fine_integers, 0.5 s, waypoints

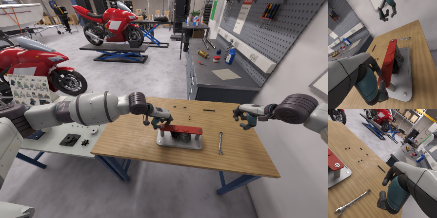R 594 -364 180, 0 -1 -100, 96 26 0, 8, tips 24 38 133, 26 78 135, 9 54 93. L 571 71 112, 0 0 -100, -57 82 0, 13, tips 24 -35 134, 26 -82 136, 8 -54 93. Base. Camera 157 10 670, 71 9 -70, 12 -99 0
59356,-36432,17955,19026,24927,-144,831,2368,3760,13323,2613,7829,13533,865,5432,9275,57145,7108,11208,-9438,29932,-32,1289,2436,-3466,13353,2619,-8185,13569,844,-5406,9272,0,0,0

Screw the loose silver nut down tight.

59378,-36450,17939,19027,24930,-148,881,2376,3750,13325,2584,7857,13530,865,5444,9223,57633,9463,14699,-11909,29007,-38,1328,2435,-3492,13351,2616,-8193,13564,845,-5408,9289,-8,-7,1
